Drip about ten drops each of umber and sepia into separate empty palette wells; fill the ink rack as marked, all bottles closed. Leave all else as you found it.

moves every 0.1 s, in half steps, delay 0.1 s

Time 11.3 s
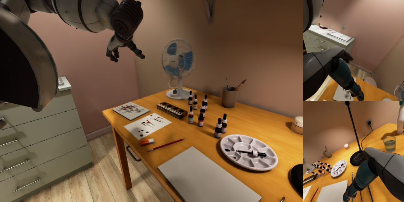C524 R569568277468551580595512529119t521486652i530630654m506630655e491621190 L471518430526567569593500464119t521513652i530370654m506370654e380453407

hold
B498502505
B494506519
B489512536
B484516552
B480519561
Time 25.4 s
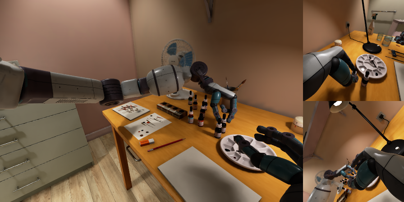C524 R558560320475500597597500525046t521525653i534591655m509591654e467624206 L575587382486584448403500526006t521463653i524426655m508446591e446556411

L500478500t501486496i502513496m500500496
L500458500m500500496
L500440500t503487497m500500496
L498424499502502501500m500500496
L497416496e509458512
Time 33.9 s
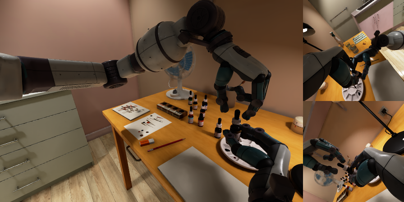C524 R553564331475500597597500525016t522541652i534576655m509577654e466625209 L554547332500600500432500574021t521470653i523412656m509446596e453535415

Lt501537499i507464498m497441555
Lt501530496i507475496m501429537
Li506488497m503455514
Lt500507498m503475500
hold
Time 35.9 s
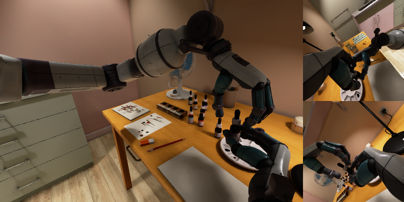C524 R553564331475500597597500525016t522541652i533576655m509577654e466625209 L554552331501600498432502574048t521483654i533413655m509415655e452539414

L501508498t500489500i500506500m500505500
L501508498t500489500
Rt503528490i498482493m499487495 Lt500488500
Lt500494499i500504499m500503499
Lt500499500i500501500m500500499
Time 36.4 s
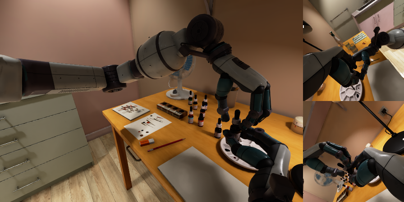C524 R553564331475500597597500525016t522540652i534576654m509577654e466625209 L554554331501600498432502574025t521467654i533420655m509421655e451540414

Lt500498500m500499500
hold
hold
hold
hold
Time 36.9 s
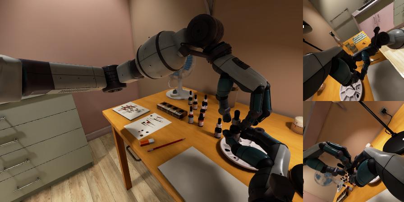C524 R553564331475500597597500525016t521540653i534575654m509576654e466625209 L554554331501600498432502574022t522464654i533421655m509421655e451540414

hold
hold
hold
hold
hold
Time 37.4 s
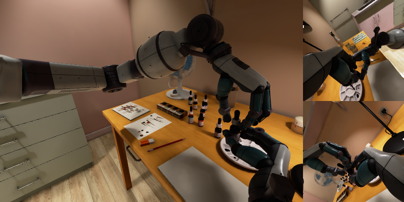C524 R553564331475500597597500525016t521540653i534575654m509576654e466625209 L554554331501600498432502574022t522464654i533421655m509421655e451540414

hold
hold
Rt505535485i496480492m499484493 L500500500500496500500t500495500i500505500m500504500
Rt505537485 L500500500500492500500t500494500i500506500m500505500
Rt505538484i496478491m499482493 Lt500494500i500507500m500505500
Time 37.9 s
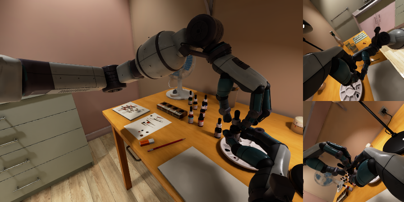C524 R553564331475500597597500525015t522540653i534575654m509576654e466625209 L554554331501600498431502572018t522462654i533423655m509422655e451540414

Lt500499500m500505500
Li500501499m500505500
Li500501499m500505500
Lt500496499i500504499m500501500
L500500500500498500500t501481494i498511497m500506496
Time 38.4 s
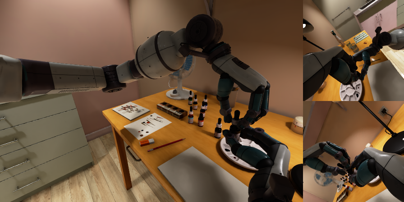C524 R553565331475500597597500525015t522540653i534575654m510576654e466625209 L554554331501600498430502571013t522461654i534426655m509429655e451540414

L500500500500488500500t503470489i497517494m499512493
L500500500500474500500t503468488i497517494m499513493
L500500500500454500500t503468487i497518493m499513493
L498500499500436500500t504468487m499514493
L498500499500424500500t506466486i496517493m499515492
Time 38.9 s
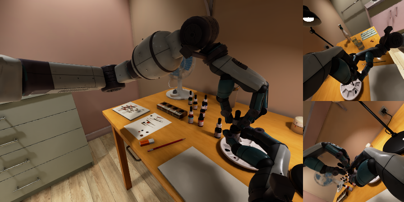C524 R553565332475500597597500525015t522540653i534575654m510576654e466625209 L554554331501600498414502551008t519457653i535429655m509429654e450540415

L499500497500414500500t509463484i495519492m498518491
L501500498503410499500t511461482i494520491m498520490e538488480
L501500498503410499500t513465485i495516493m498519491
L500500500502410501500t517462483i495517492m499521489e564486457
Rt505531486i496476490 L499502502503410504500e569452460
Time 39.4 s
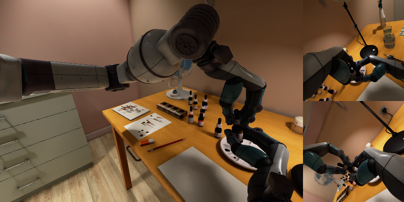C524 R553565332474500597597501526000t522549650i533573653m509567651e466625209 L554554330504600498403503474006t516456652i534430654m508429655e456539411

Rt505524490m499492496 L499502502504416505500e566414470
Rt505523490m499491495 L499500502505426503500t508459481i495523491m495516491e561400471
Ri498481492m499492496 L500500504505444503500e545418476
Rt504523490i498481492m499491496 L501500507504464505500i495524490m496517490e530440482
Rt504527487i499482493 L499502506503482504500
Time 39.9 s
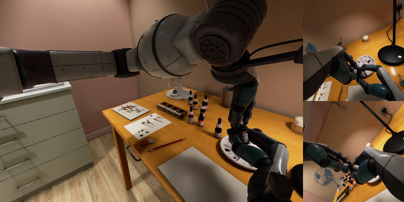C524 R553565332474500597597501526000t523555649i531568652m509564650e466625209 L555553330504600501438503421004t520454652i536427656m506433653e471522403

Lt510465483i491527488m501509494
Rt503527486m498491495 Lt511465483i489526488m501505498
Rt502527486i495481492m498490495
L502504505503498504500t511466484i492525489m501501500e504488497
Rt502525487i493480491 L501506507503488504500t509469487i496523491m501494504e507474495
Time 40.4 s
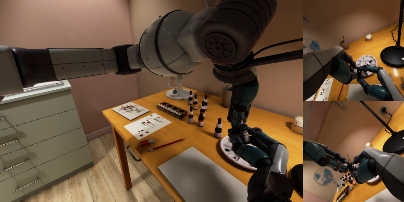C524 R553565332474500597597502526000t524558648i536569653m508560649e466625210 L554553330504600501442503419000t522455653i533425656m508443647e473519402

Ri494479491 L502506505501476503500t508472488i497522491m501491505e516450488
Rt502524488 L503506504501460503500t507475490i495521492m501491506e522414480
Ri498478491 L501504503502450505500t508477491i495520492m501490506e529390468
L503502504503450504500e526400464
Re494504499 L503504504501458503500t509478492i495519493m501490506e523432467
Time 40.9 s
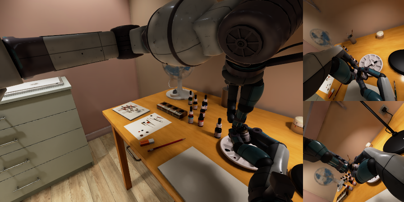C524 R553565332474500596596501526000t523559648i534570653m508560649e467624209 L554553330502600502469502405002t520455652i535425656m508439649e477502398

Rt502524488 L503502504501476503500
L502506505501490503500t512479492
hold
hold
R500500500500500500500 Lt513479493
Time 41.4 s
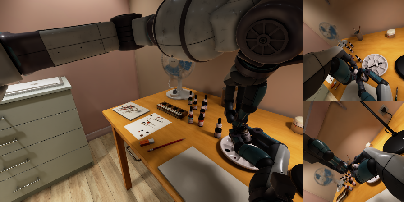C524 R553565332474500597597501526000t523559648i535570654m508560649e467624209 L554553331501600502483503401003t518455652i535426656m508437650e480493394

R500500500 Lm501493505
Li495519493m501492505
hold
Lt513479493m501497502
R500500500500500500500
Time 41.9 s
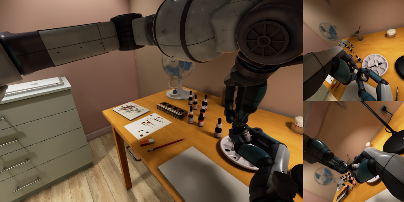C524 R554565332473500596596502527000t523559648i535570654m508560649e467624209 L554554331501600503483503401006t518456652i534426656m508433653e480493393

hold
Rt503523487
Rm498493497 Lt514479492
Rt503517491i495483494m498496498
R497496494502504496500t502504497i498494498m499500500 Lt513481493i496518493m500496501
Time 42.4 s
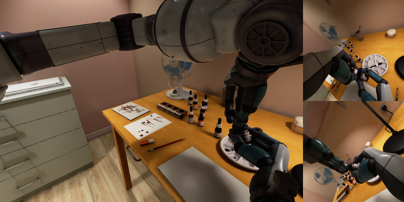C524 R554565332472501596596503528000t523560647i535570654m506558648e468624209 L554554331501600503483503401005t519456652i534426656m509434653e480493393

R496494491503506495500t502497501i501500500m501504502 Lt512482494i497517494m500496502
Rt501496501m501504502
Ri500499499m501504501 Lt512483495
Rt500496501m500504501 Lt511484495
Rt499495501i499499499m500505501
